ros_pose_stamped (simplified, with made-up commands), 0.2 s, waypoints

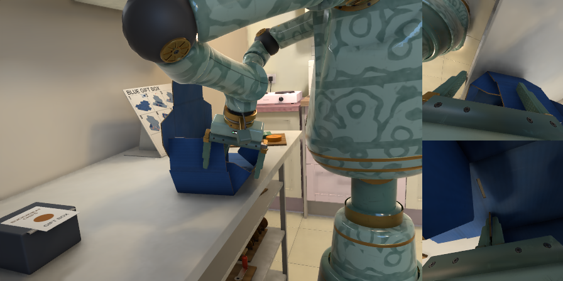R 437 -127 877, 31 1 -95, -3 100 0, 2. L 302 132 947, 29 -23 -93, 94 24 23, 110. Base. Camera 33 823 1173, 41 -89 -21, -91 -40 -8
right_pose: {position: {x: 0.4365, y: -0.1268, z: 0.8775}, orientation: {x: -0.016, y: 0.988, z: 0.003, w: 0.155}}
right_gripper: {position: 0.0020}
left_pose: {position: {x: 0.3024, y: 0.1323, z: 0.9466}, orientation: {x: 0.617, y: 0.765, z: 0.001, w: 0.186}}
left_gripper: {position: 0.1099}
base: {forward: 0.0000, left: 0.0000, turn_left: 0.000}

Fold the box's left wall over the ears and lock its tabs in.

right_pose: {position: {x: 0.4359, y: -0.1288, z: 0.8674}, orientation: {x: -0.017, y: 0.988, z: 0.001, w: 0.151}}
right_gripper: {position: 0.0000}
left_pose: {position: {x: 0.3052, y: 0.1008, z: 0.9466}, orientation: {x: 0.601, y: 0.772, z: 0.073, w: 0.194}}
base: {forward: 0.0002, left: -0.0001, turn_left: 0.000}
